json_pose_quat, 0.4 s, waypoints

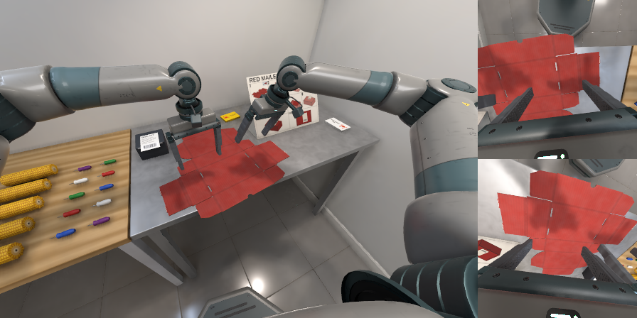R 628 -206 147, 26 29 -92, -36 91 18, 128. L 569 1 131, 0 0 -100, -29 96 0, 128. Base. Camera 136 -22 531, 69 -18 -70, -26 -97 0
{"right": {"position": [0.628, -0.206, 0.147], "rotation": [0.155, -0.168, 0.966, 0.122], "gripper": 0.128}, "left": {"position": [0.569, 0.001, 0.131], "rotation": [0.000, 0.146, -0.989, -0.002], "gripper": 0.128}, "base": [0.000, 0.000, 0.000]}

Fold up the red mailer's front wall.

{"right": {"position": [0.594, -0.244, 0.161], "rotation": [0.000, -0.148, 0.989, 0.001]}}
